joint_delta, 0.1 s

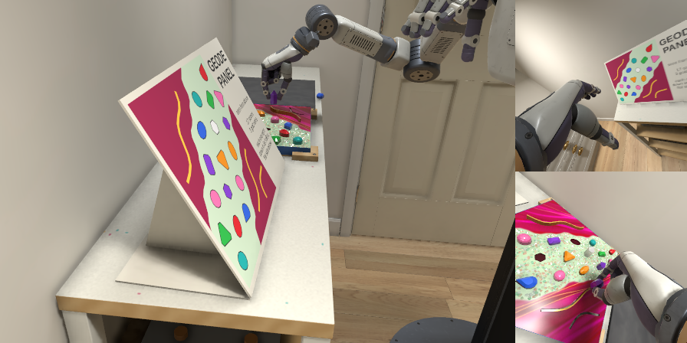R joints -28 40 42 121 38 -75 21, 365 -548 924, 3 -2 -100, 88 -48 4, 5, tips 16 33 124, 16 61 126, 7 45 63, -10 43 56, -22 42 50. L joints 125 16 -97 143 -113 99 -53, 381 22 1162, 35 0 -94, -94 -2 -35, 96, tips 15 12 123, 21 -106 124, 4 -106 125, -13 -107 122, -28 -104 102. Torso joints 740. Base. Camera 832 470 1257, -34 -82 -45, -93 37 2

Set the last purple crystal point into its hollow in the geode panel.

R561531383534467479555495t501511497i502489497m500499500r500499500l501499501 L500501501500500500500500 B500500500
